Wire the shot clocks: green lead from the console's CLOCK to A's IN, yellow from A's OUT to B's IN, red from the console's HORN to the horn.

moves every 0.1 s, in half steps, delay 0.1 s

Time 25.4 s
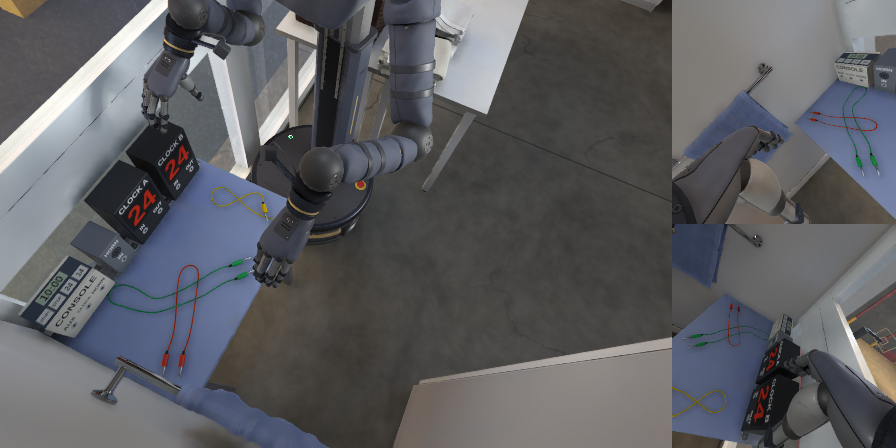C565 R431685398500600500439500421096t515488623i521606624m504606625r487607622l472604602e462689475 L490686315500600500561500579096t515512623i521394624m504394625r487393622l472396602e561675378

hold
Lm500502500
Li498500500m500519499r500511501l500502501
Li496500500m500544485r500542494l502524507
Li495500500m501555462r502564467l506554496
Lm502542456r503552448l507561468
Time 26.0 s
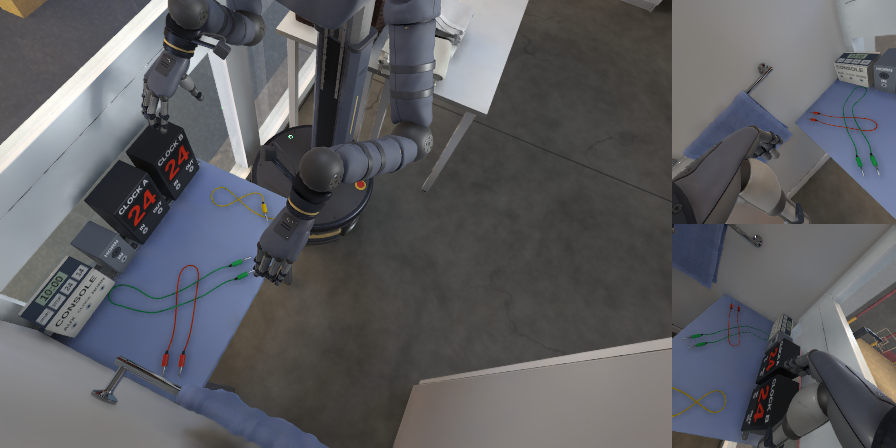C565 R431685398500600500439500421096t515488623i521606624m504606625r487607622l472604602e462689475 L490686315500600500561500580081t515512623i517394624m504438610r488437614l474422609e561675378

Li498500500m502518468r502524456l504538454
Lm501504487l502512463
Lm501501494r500500495l500500483
Lt500499500i500501500m500500496r500499495l501500494
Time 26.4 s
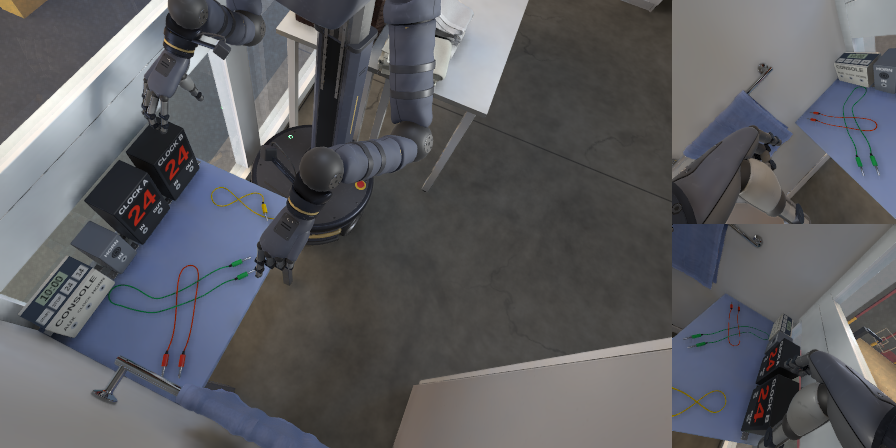C565 R431685398500600500439500421096t515488623i521606624m504606625r487607622l472604602e462689475 L490686315500600500561500580072t515512623i516395624m506456578r490461570l478461563e561675378

L500500507501500502500t500491501i500509501
L501500516501502506500t500487501i500512501m500500498
L502500534503504512500t500485501i500515501
L505500553506508517500t500487500i500514500
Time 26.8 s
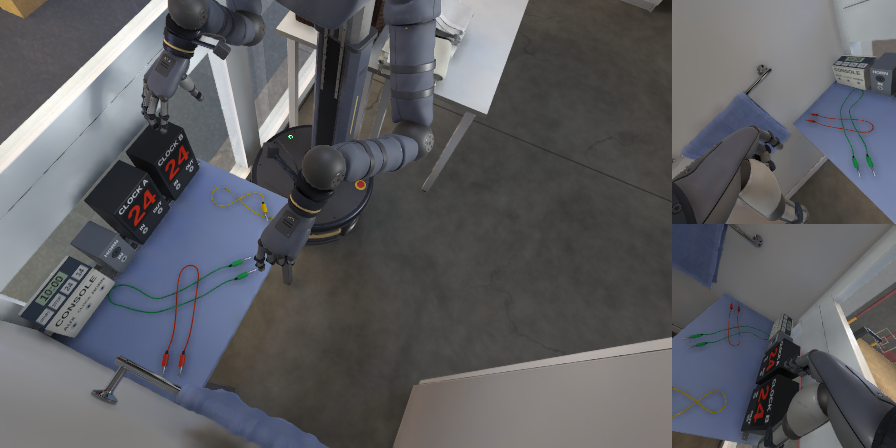C565 R431685397500600500439500421096t515488623i521606624m504606625r487607622l472604602e462689475 L490687317497600501561501579056t515502624i516405625m506456575r490460566l479461559e562676379

L506502574510510524500t500487500i500513500
L506502588512512530500t500486500i500512500
L505502596511512533500t500487500i500512500
L506504600513514532500t500490500i500512500
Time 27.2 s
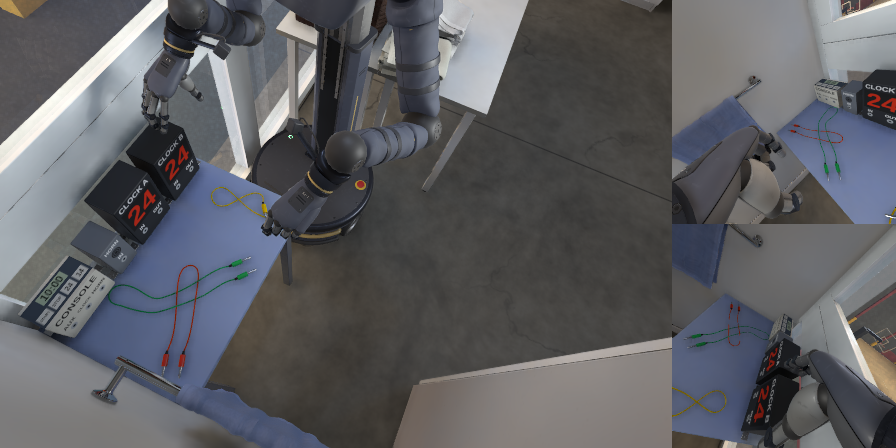C565 R431685397500600500439500421096t515488623i521606624m504606625r487607622l472604602e462689475 L491687337475596510567510574029t515484624i516424625m506456574r490460566l479461559e572682396

L506504600514514534500t500491500i500505500
L505504598516514533500t500493500i500504500e531510603
L505506598516514533500t500497500i499503500e528504605
L505506598516514533500t500501500i499501500
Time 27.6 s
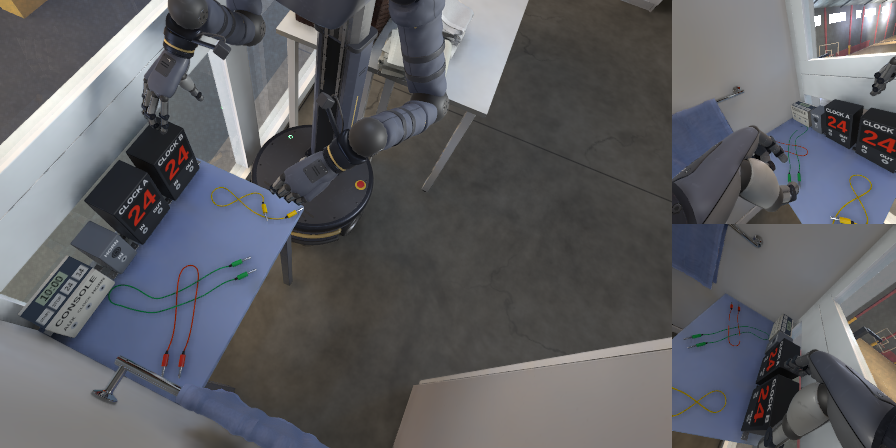C565 R431685397500600500439500421096t515488623i521606624m504606625r487607622l472604602e462689475 L491687359454586523571520568016t515475624i516431625m506456574r490460566l479461559e579684418

L505506598516514533500t500494499i500507499m500500499r500500499l500499499
L505506598516512533500t499500500i500501500m499500500r500500499l500499500
L504506597517512532500t500494499i501506499m500500499
L502506598517514532500t500501500i500498500m500500501r500500501l500500501e531466577
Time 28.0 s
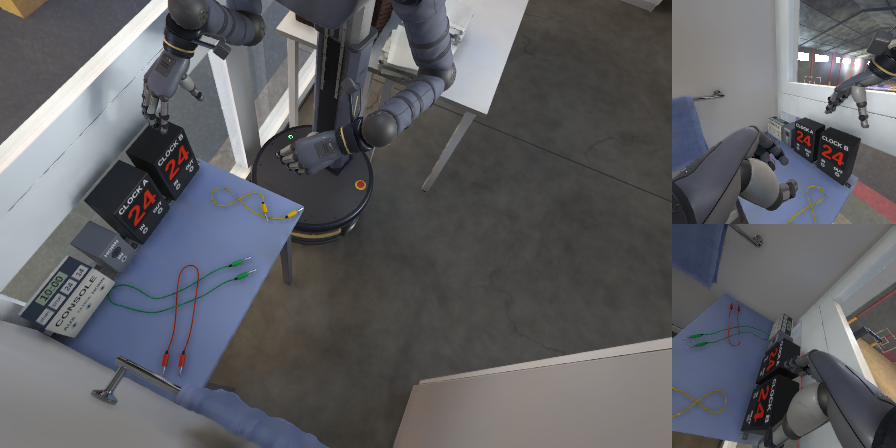C565 R431685397500600500439500421096t515488623i521606624m504606625r487607622l472604602e462689475 L492688381438569537571529564012t515473624i515434625m506457574r490460566l479460559e586679440

L501506589516514530500e534462559
L503506576513510525500e526466545
L502504556512508519500e522476528
L502502537507506512500e518484510
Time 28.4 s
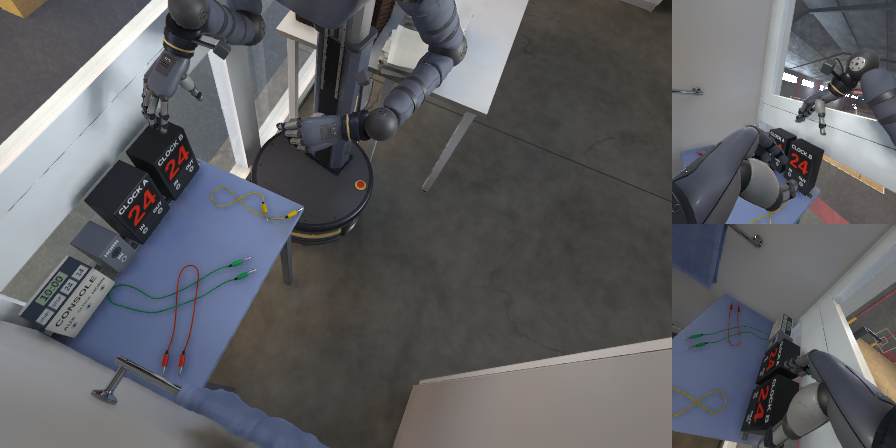C565 R431685398500600500439500421096t515488623i521606624m504606625r487607622l472604602e462689475 L492688398430552548570536562014t515473624i515433625m506457574r490460567l478461560e592672450

L500500519504504507500e513490502
hold
hold
L500500500
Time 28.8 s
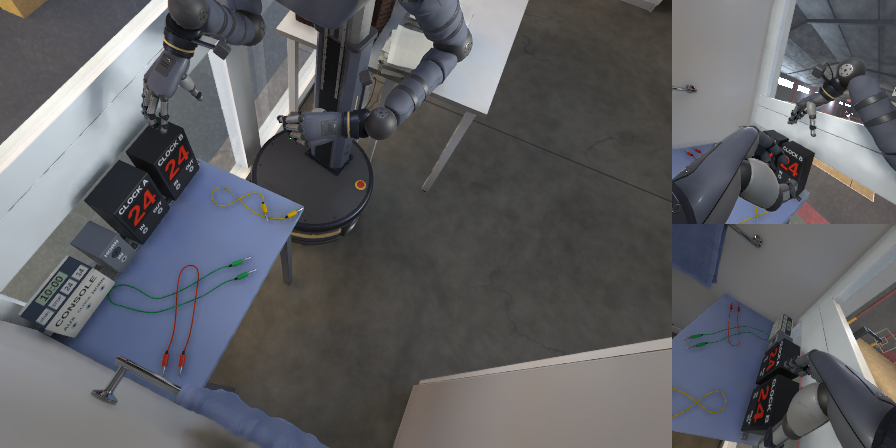C565 R431685397500600500439500421096t515488623i521606624m504606625r487607622l472604602e462689475 L492688401429549551569537562014t515473624i515433625m506457574r490460567l478461560e593671451

Re489502502
Re473502505
hold
hold
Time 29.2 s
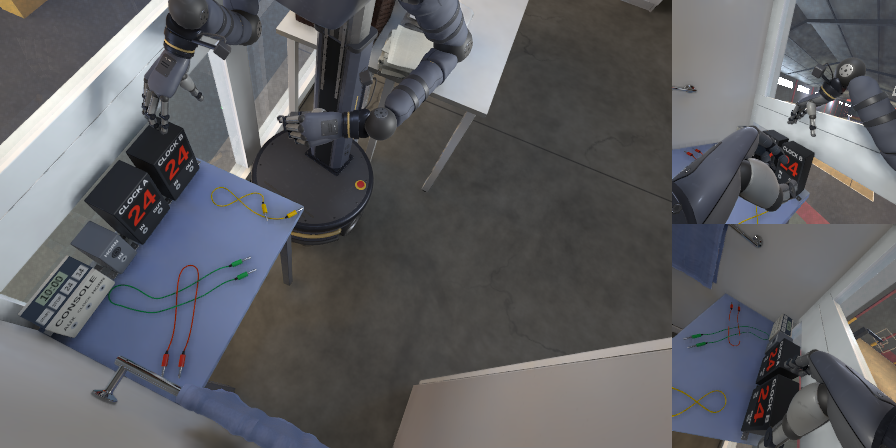C565 R431684397500600500439500421096t515488623i521606624m504606625r487607622l472604602e458689475 L492688401429549551570537562014t515473624i515433625m506457574r490460567l478461560e593671451

hold
hold
B500500501
B500500506
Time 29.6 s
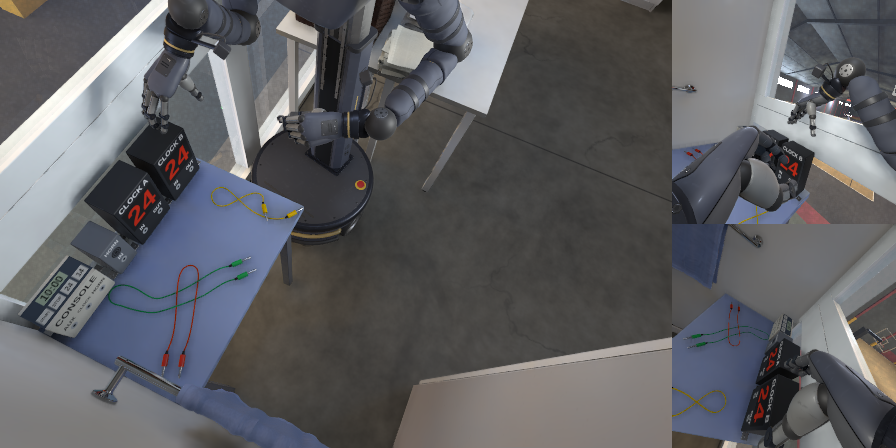C565 R431685397500600500439500420096t515488623i521606624m504606625r487607622l472604602e458689475 L492688401429549551569537562014t515473624i515433625m506457574r490460567l478461560e593671451

B500500512
B500500519
B500500525
B500500531
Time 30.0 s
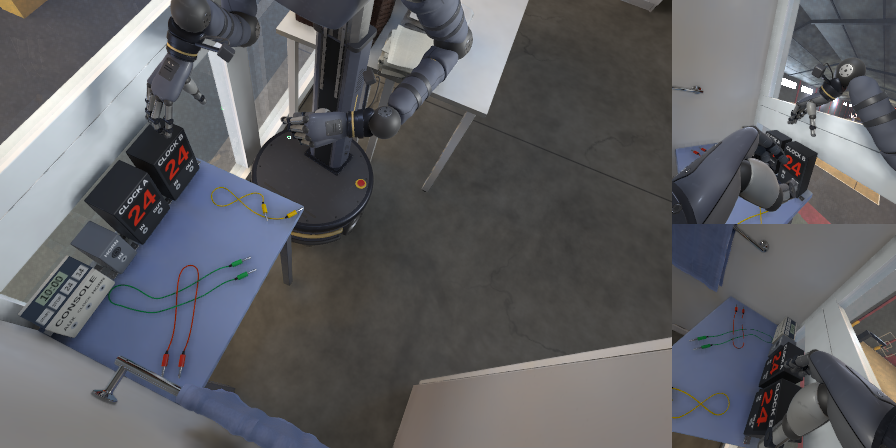C565 R434685394500600500443500418096t515488623i521606624m504606625r487607622l472604602e458689474 L495688400427549548567537564014t515473624i515433625m506457574r490460567l478461560e594671453

B500500536
R502500499 B500500542
B500500547
B500500552
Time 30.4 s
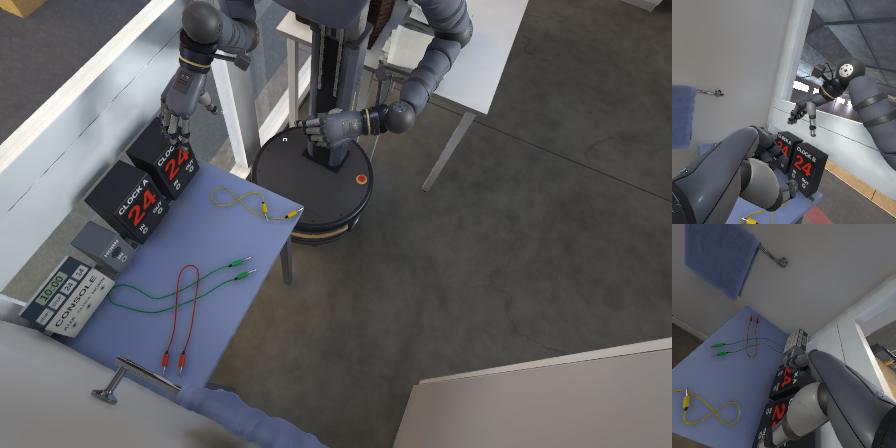C565 R444685386500600500453500412096t515488623i521606624m504606625r487607622l472604602e459689468 L503688398422549539559537572014t515473624i515433625m506457574r490460567l478461560e595671462

B500500557
L501500502 B500500562
B500500566
B500500570
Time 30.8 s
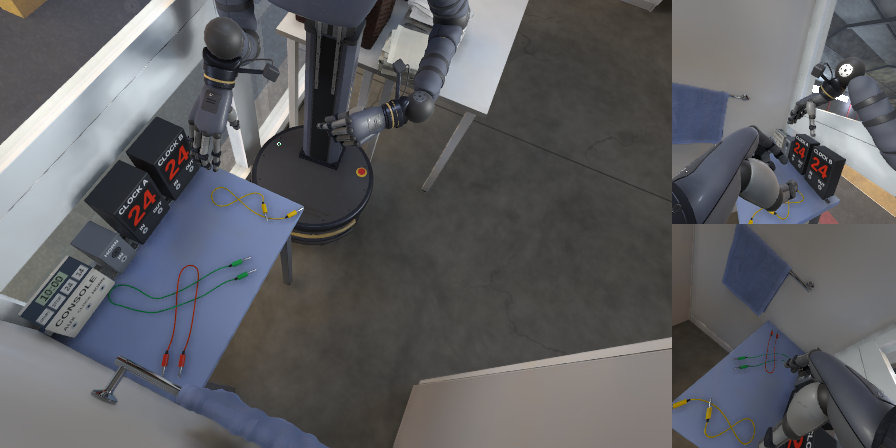C565 R461685375500600500469500405096t515488623i521606624m504606625r487607622l472604602e460689459 L516688398416549524545537581014t515473624i515433625m506457574r490460567l478461560e596671476

B500500573
B500500576
B500500579
L500500500 B500500581
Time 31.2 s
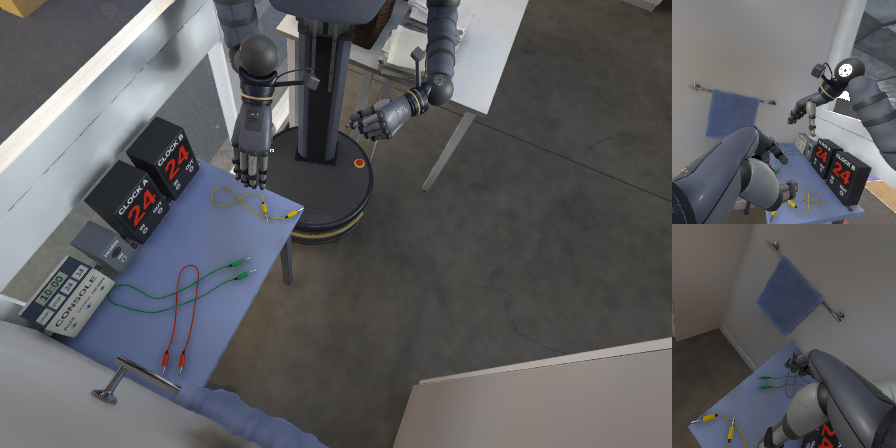C565 R487685365500600500494500400096t515488623i521606624m504606625r487607622l472604602e466689444 L535688401413549502523537590014t515473624i515433625m506457574r490460567l478461560e591671499

B500500583
B500500584
B500500585
B500500585
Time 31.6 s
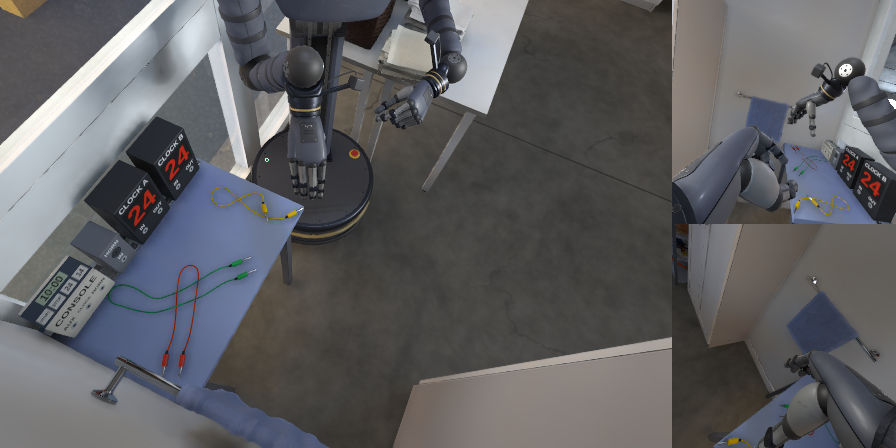C565 R511685362500600500516500401096t515488623i521606624m504606625r487607622l472604602e472689436 L550688408414549483503537593014t515473624i515433625m506457574r490460567l478461560e585671514

B500500585
B500500585
B500500584
B500500582
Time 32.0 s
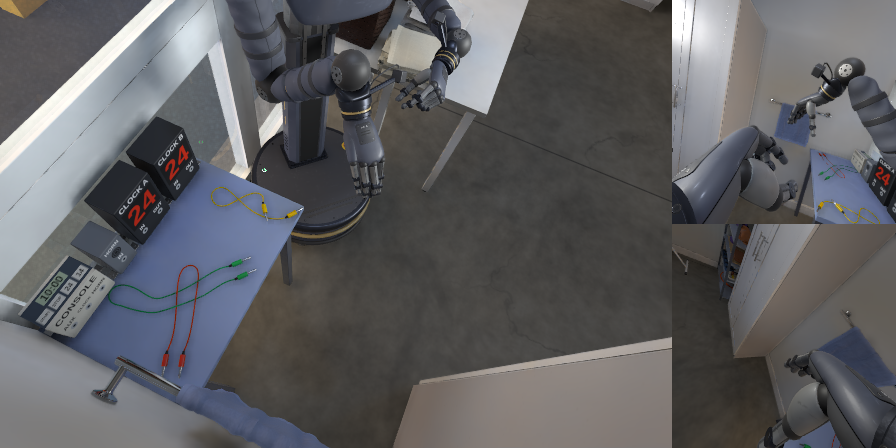C565 R539685365500600500541500409096t515488623i521606624m504606625r487607622l472604602e482689427 L565688420422549462479537590014t515473624i515433625m506457574r490460567l478461560e572671531

B500500580
L500500500 B500500578
B500500575
B500500571
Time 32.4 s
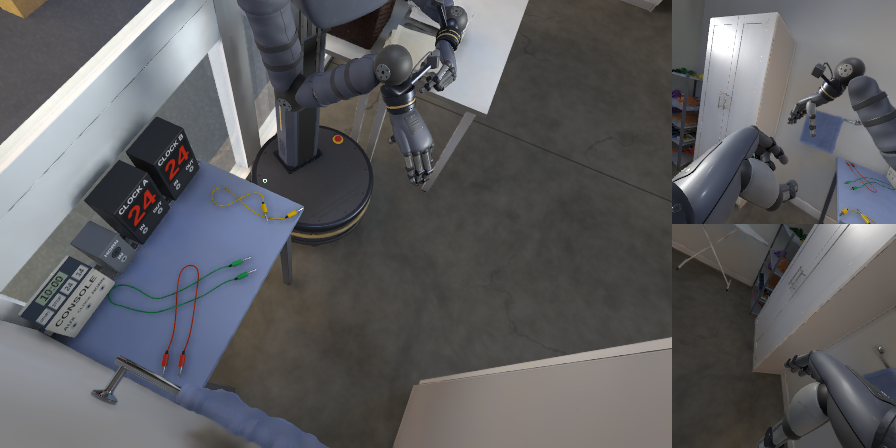C565 R567685376500600500564500423096t515488623i521606624m504606625r487607622l472604602e497689420 L577688436435549442456537582014t515473624i515433625m506457574r490460567l478461560e552671546

B500500567
B500500564
B500500560
B500500555
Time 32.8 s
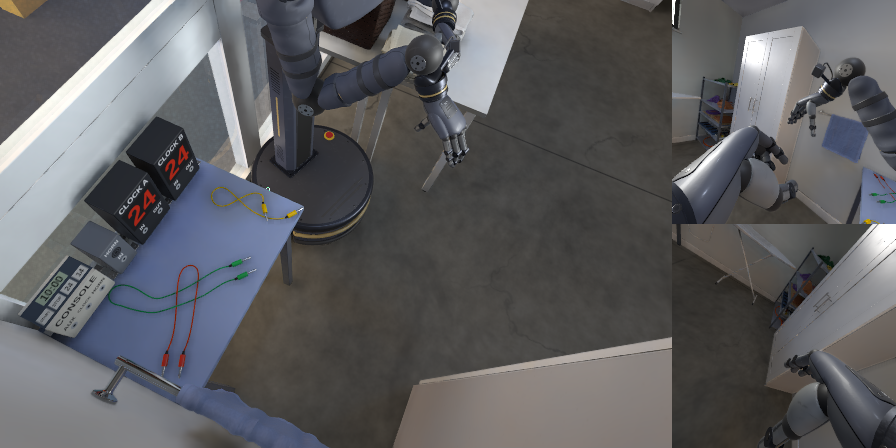C565 R585685388500600500578500437096t515488623i521606624m504606625r487607622l472604602e508689418 L583688449447549431441537571014t515473624i515433625m506457574r490460567l478461560e536671552

B500500549
B500500544
B500500539
B500500533
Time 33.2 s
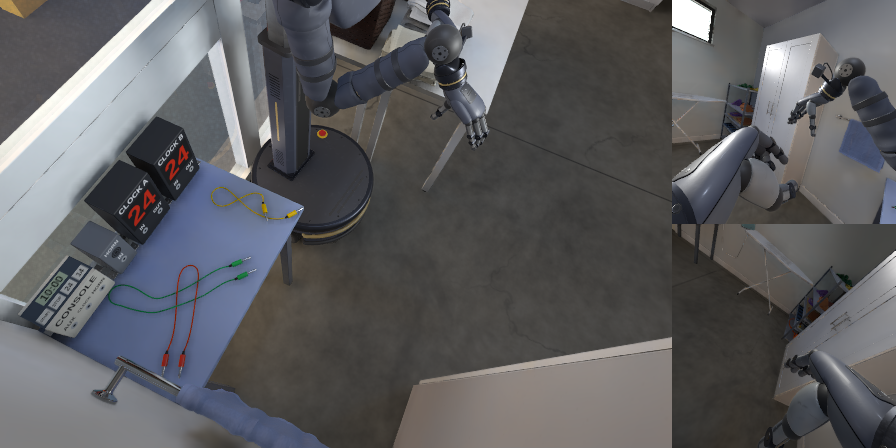C565 R594685398500600500585500447096t515488623i521606624m504606625r487607622l472604602e514689418 L585688458456549425432537564014t515473624i515433625m506457574r490460567l478461560e528671554

B500500527
R499500498 L499500498 B500500521
B500500515
R499500498 B500500509
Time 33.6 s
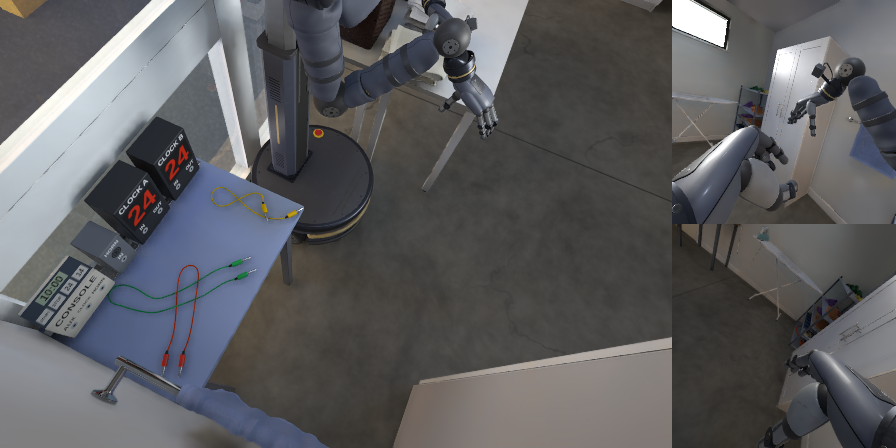C565 R600685404500600500589500454096t515488623i521606624m504606625r487607622l472604602e518689418 L586688463462549421428537558014t515473624i515433625m506457574r490460567l478461560e520671555

hold
hold
hold
B501500499
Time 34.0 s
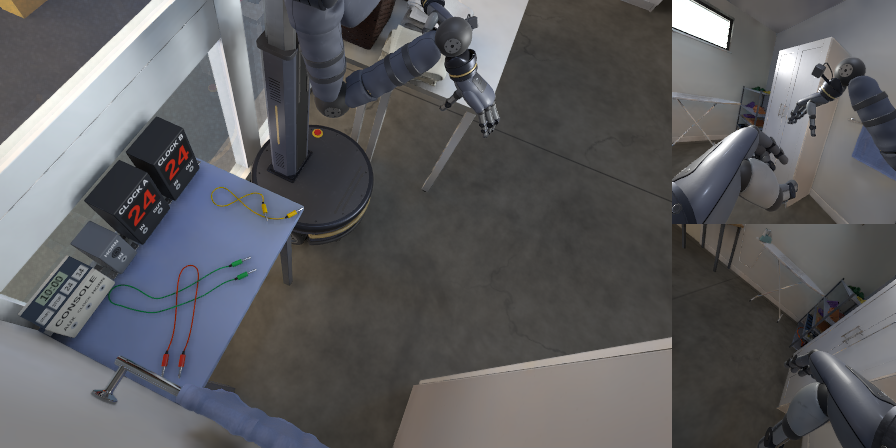C565 R600685405500600500589500455096t515488623i521606624m504606625r487607622l472604602e519689418 L586688464463549421427537557014t515473624i515433625m506457574r490460567l478461560e519671555

B506500494
B514500484
B523499473
B531499464
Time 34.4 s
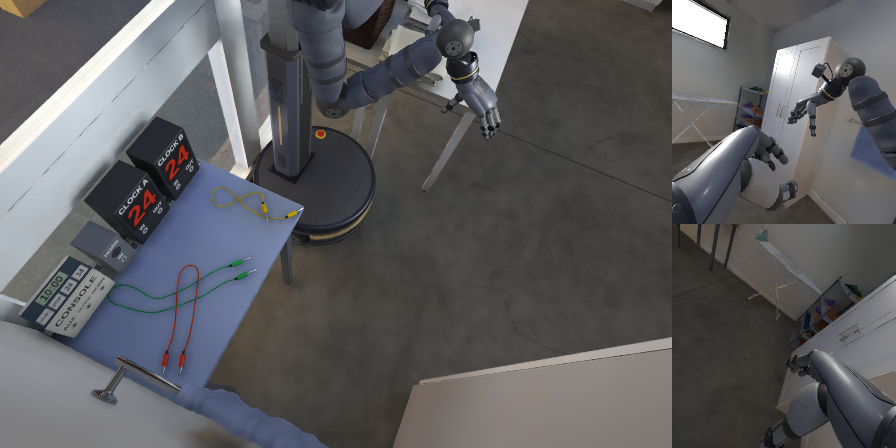C565 R601684401500600500588500452096t515488623i521606624m504606625r487607622l472604602e520689416 L589688460461549422429538559014t515473624i515433625m506457574r490460567l478461560e523671553

B539498457
R501502497 B546498448
R500500496 L501500497 B552497441
B557497435
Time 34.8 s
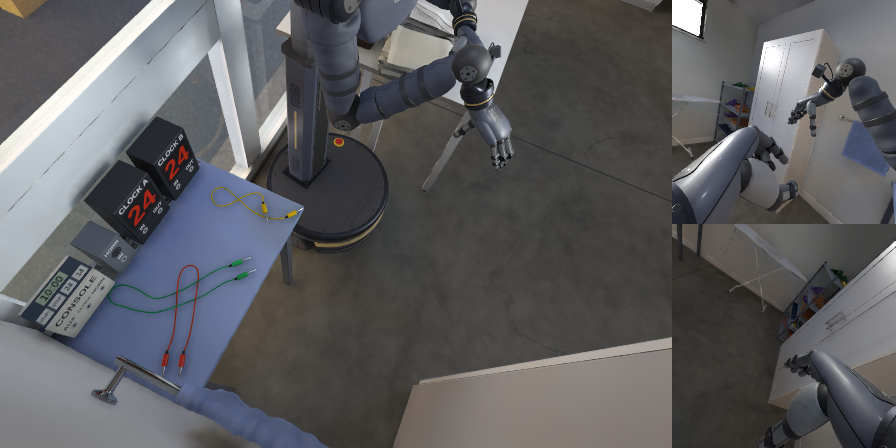C565 R606684376500600500578500438096t515488623i521606624m504606625r487607622l472604602e529689404 L604688437448549430440537570014t515473624i515433625m506457574r490460567l478461560e556671539

B562496430
B566495425
L500500496 B569495422
B570495423
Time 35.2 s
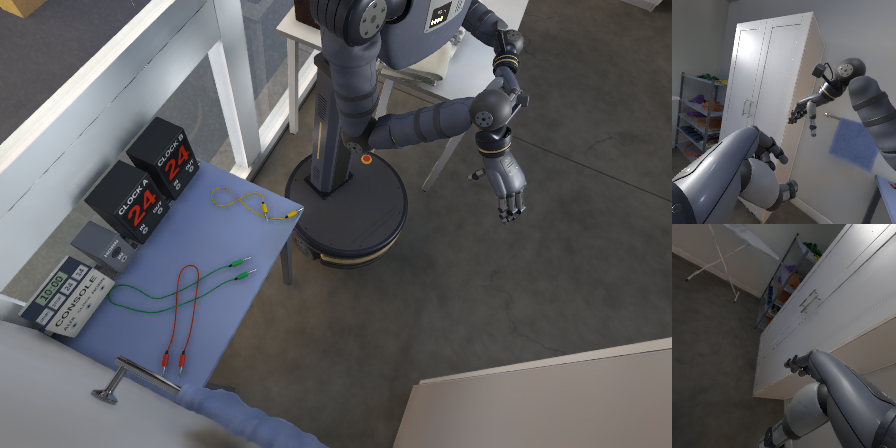C565 R606684341500600500562500422096t515488623i521606624m504606625r487607622l472604602e537689387 L618688401434549443457537582014t515473624i515433625m506457574r490460567l478461560e594671511

B570495422
R497500499 B569495422
B567495424
B564495428
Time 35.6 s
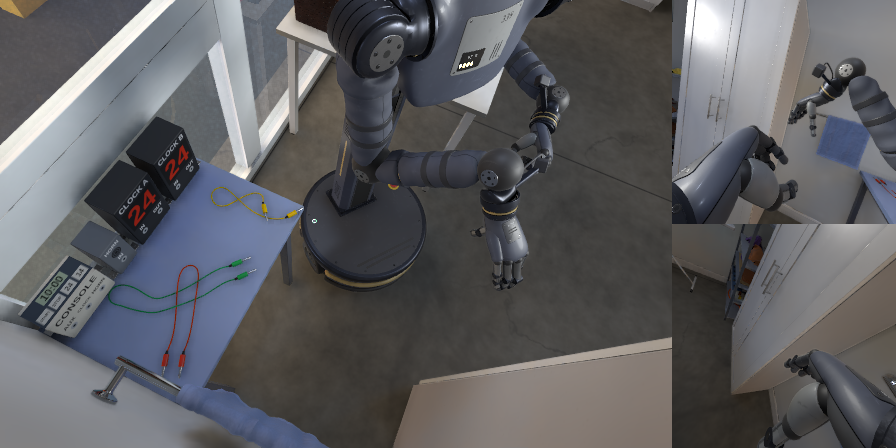C565 R599685310500600500545500411096t515488623i521606624m504606625r487607622l472604602e541689371 L623688366423549459475537590014t515473624i515433625m506457574r490460567l478461560e619671484

B560495433
B555496440
B548497447
B542497454
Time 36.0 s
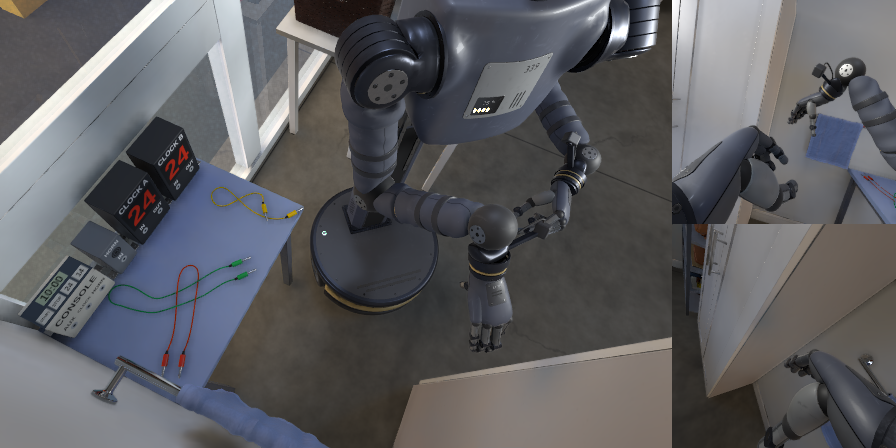C565 R585685279500600500524500403096t515488623i521606624m504606625r487607622l472604602e541689350 L620689328416549477496537593014t515473624i515433625m506457574r490460567l478461560e645671439

R500498504 B535498461
B527498472
L500500504 B518499481
B509499490
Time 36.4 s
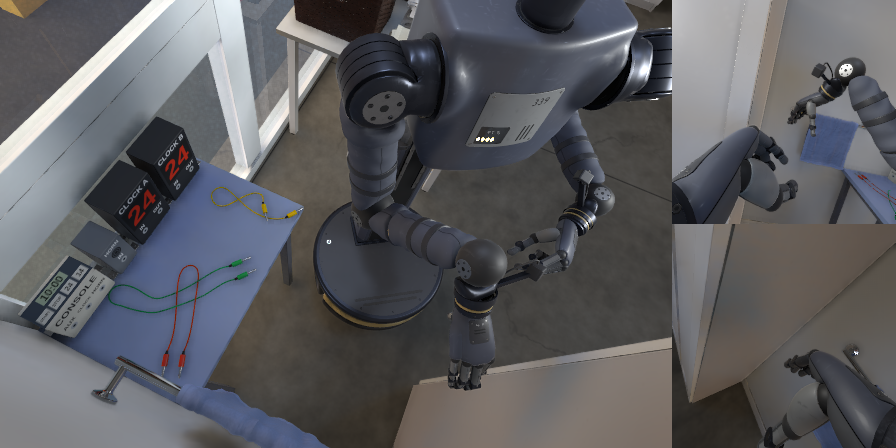C565 R577685267500600500515500401096t515488623i521606624m504606625r487607622l472604602e540689343 L617689313414549485504537593014t515473624i515433625m506457574r490460567l478461560e651671423

R501498506 L501498506 B502499496
B500499493
B500499486
B500499479
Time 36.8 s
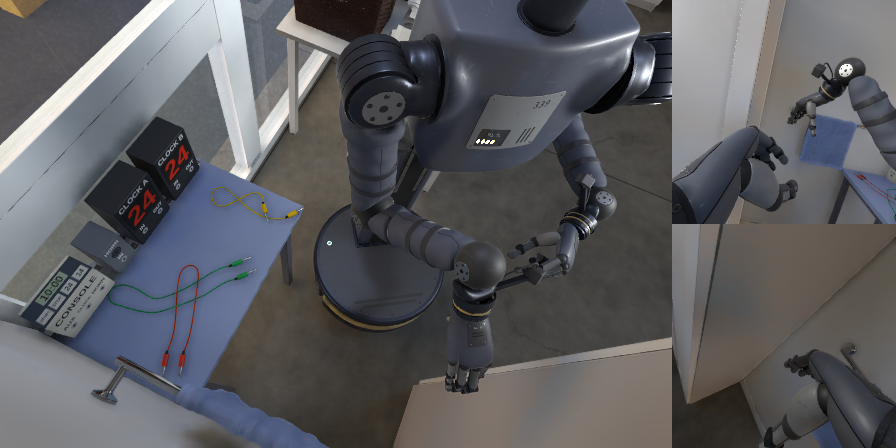C565 R576684267500600500513500401096t515488623i521606624m504606625r487607622l472604602e540689341 L616688312414549486506537593014t515473624i515433625m506457574r490460567l478461560e652671419

B500499475
B500499470
R498498501 B500499465
L498500501 B500499459
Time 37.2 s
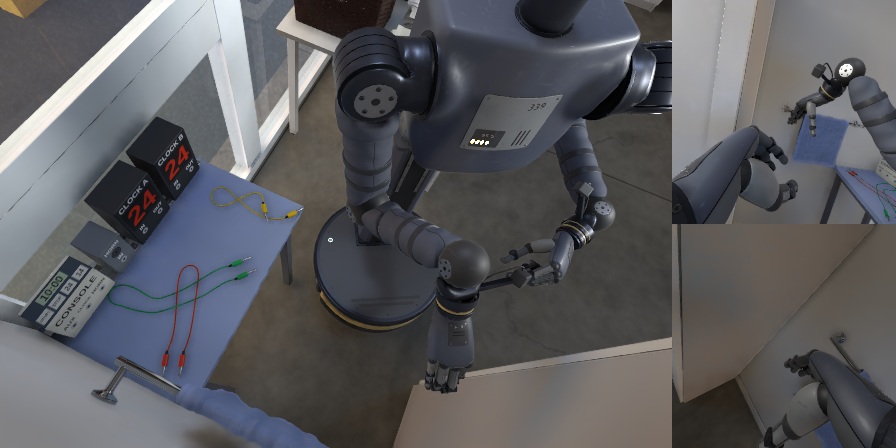C565 R567685267500600500505500400096t515488623i521606624m504606625r487607622l472604602e537689344 L611688309413549492513537592014t515473624i515433625m506457574r490460567l478461560e655671414

B500499454
B500499450
R498500501 B499499445
B499499441
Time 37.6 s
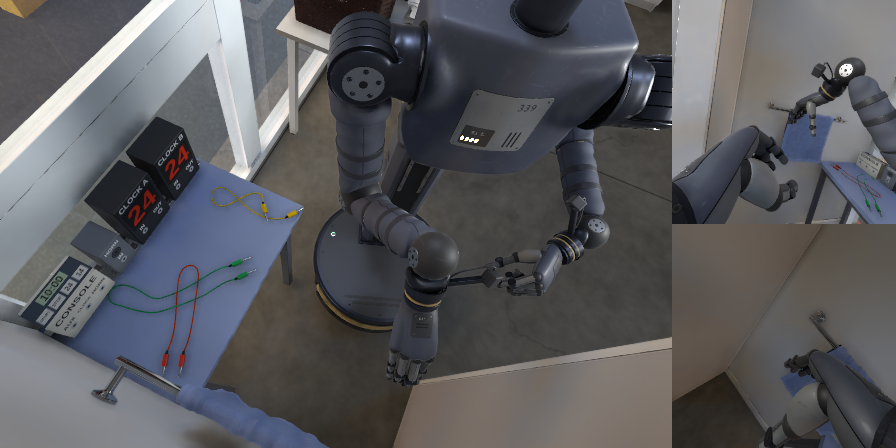C565 R549685271500600500489500401096t515488623i521606624m504606625r487607622l472604602e532689352 L599688305413549507528537589014t515473624i515433625m506457574r490460567l478461560e660671400

B500499436
B500499432
B499499430
B499499427
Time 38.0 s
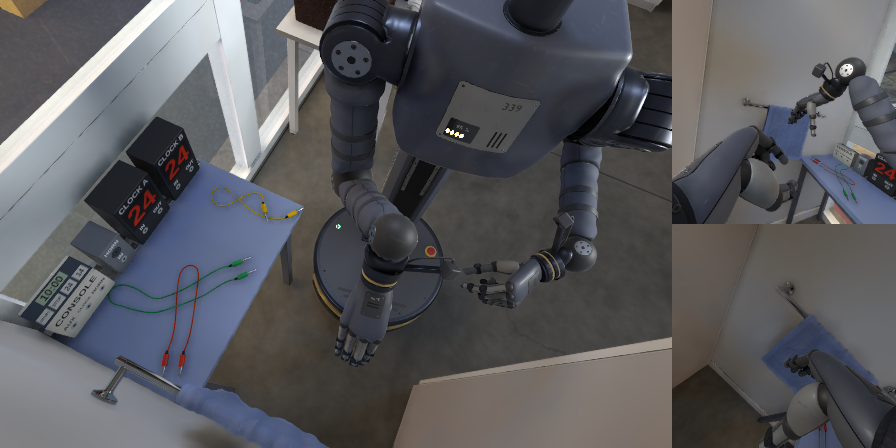C565 R531685278500600500472500404096t515488623i521606624m504606625r487607622l472604602e529689359 L586688303416549522543537582014t515473624i515433625m506457574r490460567l478461560e663671388

B500499423
B500498420
B499498419
B499498418
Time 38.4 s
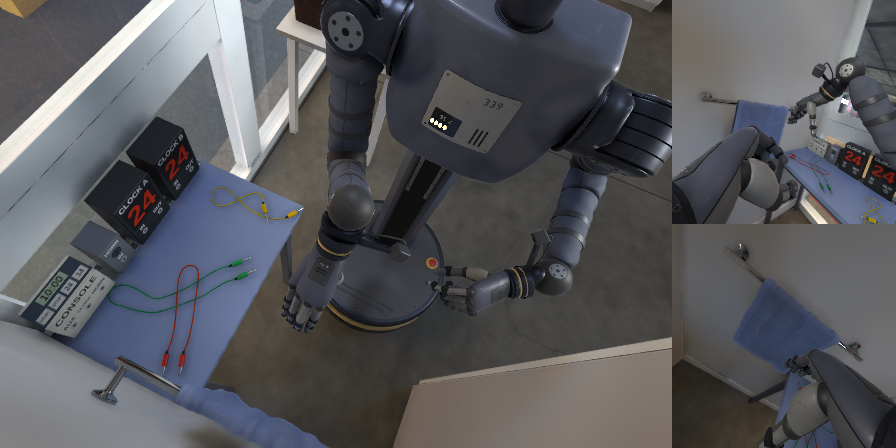C565 R506685295500600500447500415096t515488623i521606624m504606625r487607622l472604602e526689375 L566688304424549544563537568014t515473624i515433625m506457574r490460567l478461560e663671363

B499498416
R499500503 B499498415
L498500501 B499498414
B499498414
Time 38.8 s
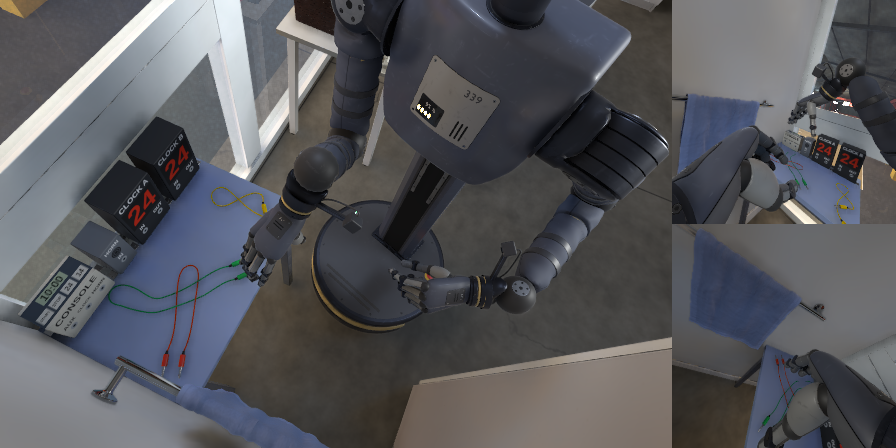C565 R488685316500600500427500431096t515488623i521606624m504606625r487607622l472604602e527689389 L548688310438549561579537549014t515473624i515433625m506457574r490460567l478461560e656671342

B499498415
B499498416
B499498417
B500498418
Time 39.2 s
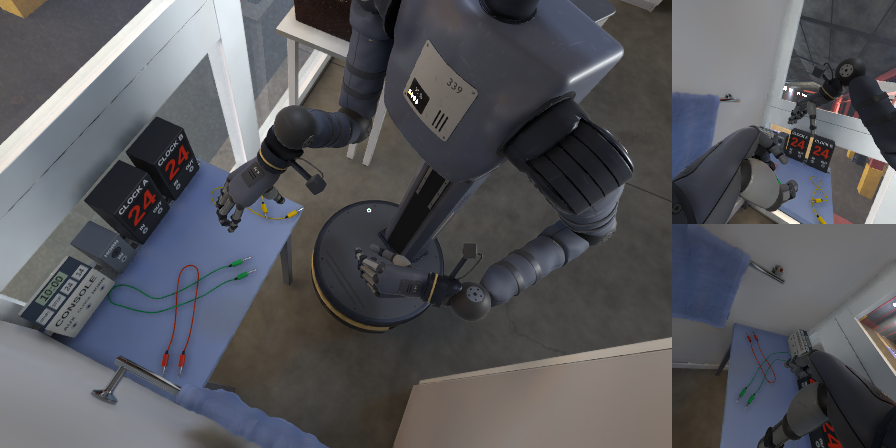C565 R476685342500600500412500452096t515488623i521606624m504606625r487607622l472604602e532689402 L532688320456549575589537528014t515473624i515433625m506457574r490460567l478461560e645671324

B500498420
B499498424
B499498428
R502498499 B499498429
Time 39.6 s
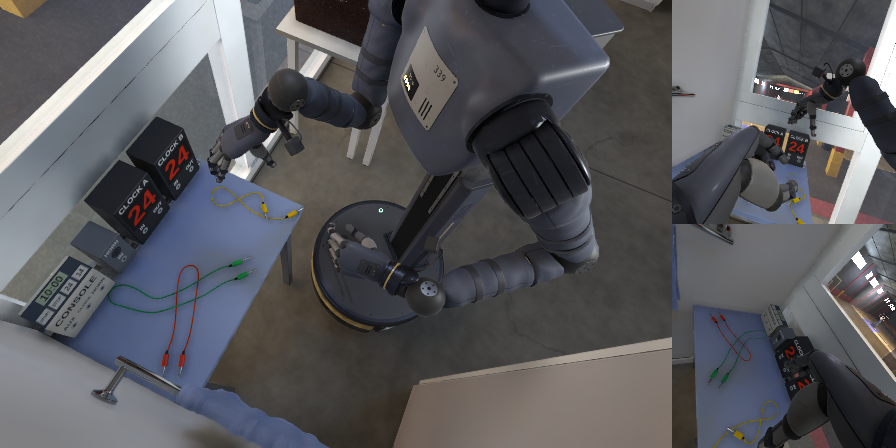C565 R470685364500600500404500471096t515488623i521606624m504606625r487607622l472604602e537689410 L521689331472549583592537509014t515473624i515433625m506457574r490460567l478461560e635671313

B499498433
B499498437
B499498441
B499498446
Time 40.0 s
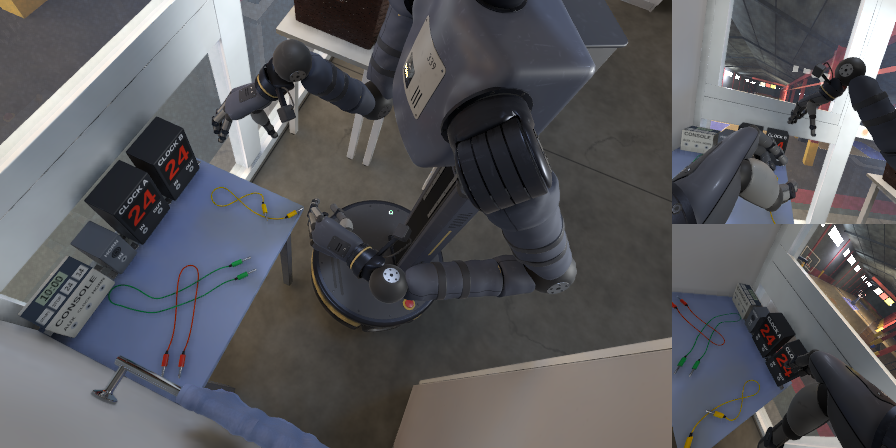C565 R470685386500600500400500491096t515488623i521606624m504606625r487607622l472604602e545689418 L513688344489549587592537490014t515473624i515433625m506457574r490460567l478461560e620671303

B499497451
B498497456
L501500497 B498497462
B498497466
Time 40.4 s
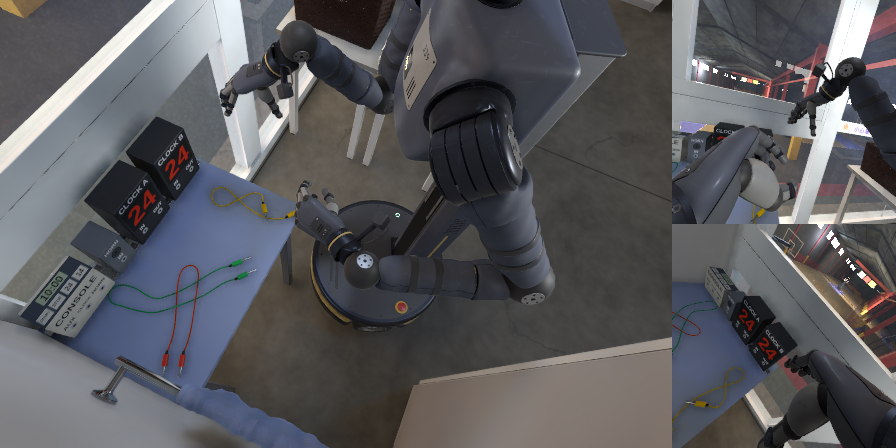C565 R472685402500600500400500505096t515488623i521606624m504606625r487607622l472604602e551689423 L509689354502549587590537477014t515473624i515433625m506457574r490460567l478461560e609671298

B498497471
R499500498 B498497477
B498497483
R501500497 B498497489
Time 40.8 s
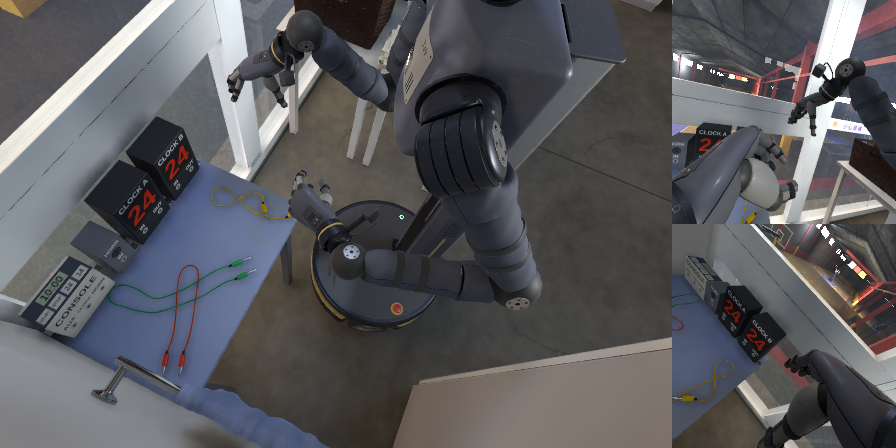C565 R475685411500600500401500514096t515488623i521606624m504606625r487607622l472604602e556689425 L508689359509549587588537470014t515473624i515433625m506457574r490460567l478461560e601671295

hold
hold
hold
hold
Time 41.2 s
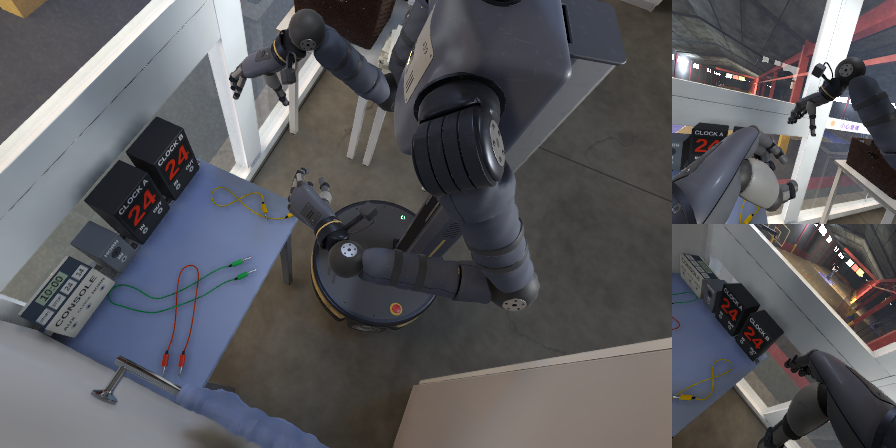C565 R475685411500600500401500515096t515488623i521606624m504606625r487607622l472604602e557689425 L508688360510549587587537469014t515473624i515433625m506457574r490460567l478461560e600671295

R500502500 L500502500 B500500500
R500510500e500510500 L500510500e500510500
R500522500e500524500 L500522500e500524500
R500534500e500536500 L500534500e500536500
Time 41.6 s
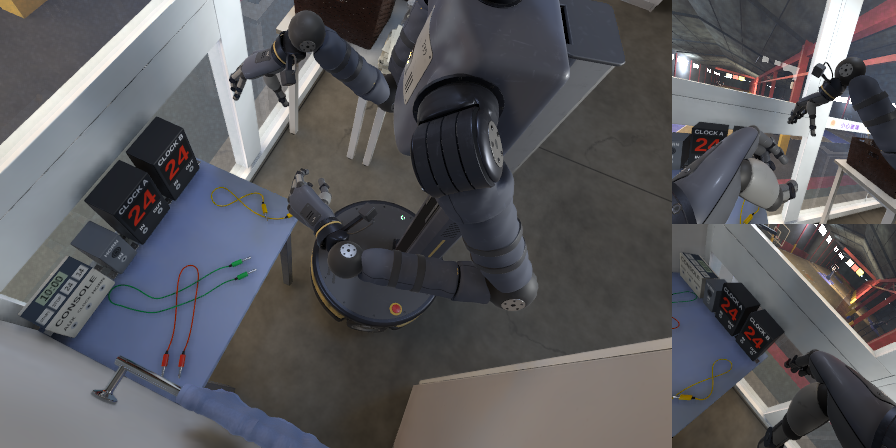C565 R475686411500600500401500515096t515488623i521606624m504606625r487607622l472604602e557690425 L507690360510549587587537469014t515473624i515433625m506457574r490460567l478461560e600672295

R500544500e503542501 L500544500e500542500
R500554500e509544504 L500554500e499544503
R500550500e507542503 L500550500e499542503
R500540500e500540500 L500540500e500540500
